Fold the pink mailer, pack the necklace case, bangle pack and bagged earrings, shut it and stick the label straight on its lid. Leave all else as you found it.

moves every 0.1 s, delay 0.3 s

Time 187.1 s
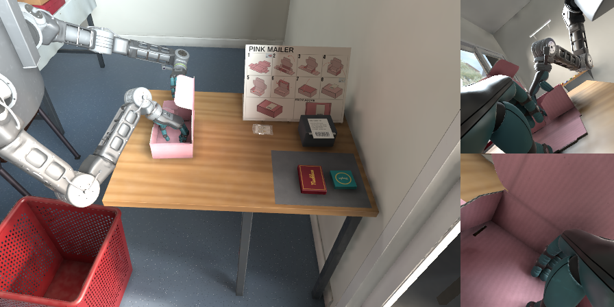C545 R447713486501600502600499507034t510519623i521567625m504570624r488573622e387693402 L442708549505571429495571570035t515481625i521431626m504431626r488430621e361664580

Rt506508500i500500501m500500501 Lt500487498
Rt506509500 Lt500486498
L499504489t501485497
Rt506508500i500501500 Lt501484497
Rt506506501i500502500m500501500 Lt501483497
Rt506504501i500503500 Lt501482497
Rm500501500 L499505488t502481496
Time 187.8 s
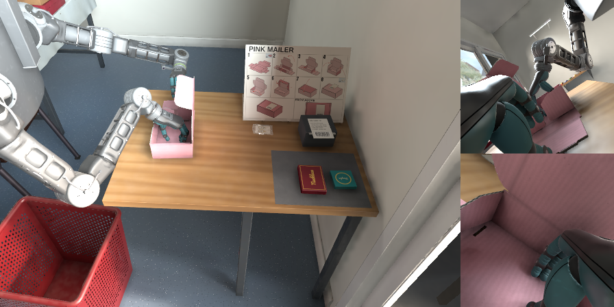C545 R447713486501600502600499507034t510519623i521567625m504570625r488573622e387693402 L442708549505571430495571571035t514481625i521431626m504431626r488430621e361664580

Rt506505501 Lt502480496
Rt506506500i500501500 Lt502480496
Rt506508500 L499503487t502480496
L499502487t502479496
Rt506509500i500499500m500499500 L499501486
Rt507509500 L498500487t503479495
L498499491t502491498
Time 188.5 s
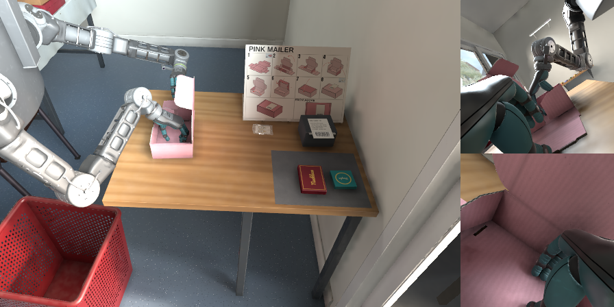C545 R447713486500600502600500507035t509519623i521568624m504570624r488573622e387693402 L442709549505571430495570571034t514479625i521431626m504431626r488430621e361664580

Rt505507500 L498497500t499510503
Ri500500501m500501500 L499495501t499515504
Rt505505501 L499495499t499513503
Ri501501501m500501501 L499494498
Rt505504501 L499494498t500503500
